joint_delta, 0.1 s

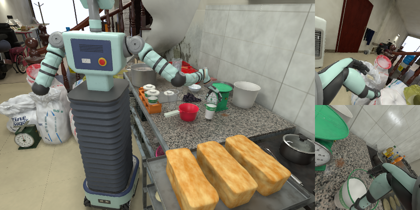R joints -25 54 30 81 50 -92 107, 142 -756 167, 0 0 -100, -27 -96 0, 81, tips 12 -12 103, 18 84 106, 3 80 106. L joints -32 17 34 131 19 -53 122, 273 551 286, 91 4 -41, 7 -100 6, 53, tips 13 -6 105, 18 -72 106, 3 -72 105. Torso joints 372. Base. Camera -1064 -480 731, 88 9 -47, 12 -99 3

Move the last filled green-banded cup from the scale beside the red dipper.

R501497496498495506500486t500521504i500489502m500494500 L500500500499500501500501t500501500i500501500m500500500 B500500500
